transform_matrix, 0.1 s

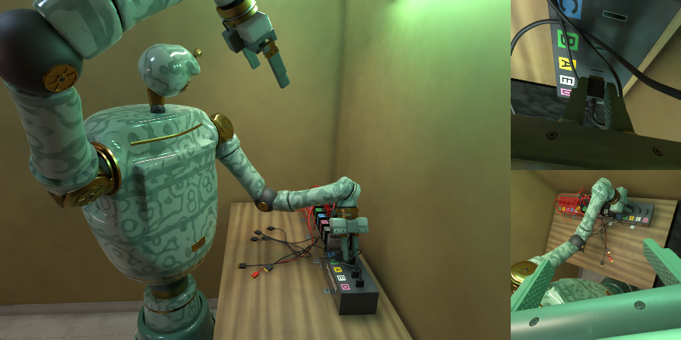R 367 21 691, 11 62 -78, 80 -52 -29, 110. L 536 265 126, 23 -40 -89, 87 49 1, 21. Base. Camera 645 -542 700, -46 82 -34, 88 48 -2
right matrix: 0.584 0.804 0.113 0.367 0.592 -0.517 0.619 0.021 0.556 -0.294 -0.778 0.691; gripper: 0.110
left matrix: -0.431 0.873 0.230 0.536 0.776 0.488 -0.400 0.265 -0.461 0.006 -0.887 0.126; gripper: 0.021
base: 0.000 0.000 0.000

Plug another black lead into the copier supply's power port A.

left matrix: -0.424 0.875 0.236 0.537 0.773 0.485 -0.409 0.264 -0.472 0.009 -0.882 0.120; gripper: 0.000
